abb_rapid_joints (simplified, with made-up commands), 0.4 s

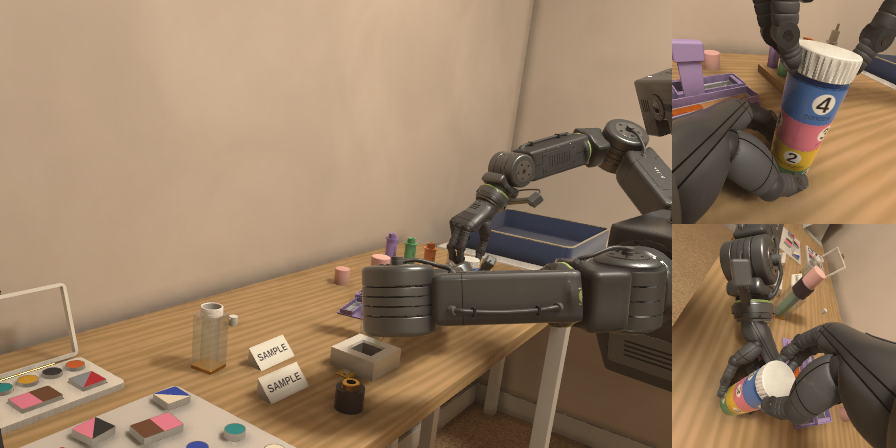R joints 129 34 -115 116 121 -40 -4, 419 -2 121, 0 -1 -100, 27 96 -1, 34, tips 13 17 104, 20 63 105, 5 63 104, -9 36 47, -18 35 43. L joints 84 53 -102 134 26 -33 124, 419 1 17, -10 -78 -61, -99 14 -1, 35, tips 14 -15 104, 21 -62 105, 6 -63 105, -9 -36 47, -18 -35 43. Torso joints 537. Base. Camera -162 1094 432, 63 -75 -21, -75 -66 10
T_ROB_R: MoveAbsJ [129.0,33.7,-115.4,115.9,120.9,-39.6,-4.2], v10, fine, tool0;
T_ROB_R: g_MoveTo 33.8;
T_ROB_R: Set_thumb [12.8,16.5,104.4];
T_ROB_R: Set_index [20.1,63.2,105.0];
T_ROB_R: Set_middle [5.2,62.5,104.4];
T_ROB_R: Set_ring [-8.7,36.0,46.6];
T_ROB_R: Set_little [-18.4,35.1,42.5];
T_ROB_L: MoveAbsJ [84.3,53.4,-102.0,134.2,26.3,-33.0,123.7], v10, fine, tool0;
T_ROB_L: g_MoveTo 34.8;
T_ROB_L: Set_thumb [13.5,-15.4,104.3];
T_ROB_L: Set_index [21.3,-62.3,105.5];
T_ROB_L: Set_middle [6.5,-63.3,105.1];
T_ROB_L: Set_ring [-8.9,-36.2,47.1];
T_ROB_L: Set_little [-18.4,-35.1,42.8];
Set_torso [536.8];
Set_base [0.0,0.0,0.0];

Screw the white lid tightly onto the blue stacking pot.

T_ROB_R: MoveAbsJ [156.2,10.8,-134.1,125.6,95.3,-34.3,87.6], v300, fine, tool0;
T_ROB_R: g_MoveTo 19.0;
T_ROB_R: Set_thumb [16.6,49.8,92.3];
T_ROB_R: Set_index [17.9,44.7,100.2];
T_ROB_R: Set_middle [4.8,46.3,98.8];
T_ROB_R: Set_ring [-8.8,36.2,46.3];
T_ROB_R: Set_little [-18.1,35.1,42.5];
T_ROB_L: MoveAbsJ [84.2,53.2,-102.0,133.9,26.2,-33.1,123.7], v10, fine, tool0;
T_ROB_L: g_MoveTo 19.8;
T_ROB_L: Set_thumb [14.9,-49.3,91.6];
T_ROB_L: Set_index [18.1,-43.6,100.6];
T_ROB_L: Set_middle [5.1,-45.4,99.2];
T_ROB_L: Set_ring [-9.1,-36.4,47.0];
T_ROB_L: Set_little [-18.0,-35.1,42.7];
Set_base [-0.2,0.1,0.0];
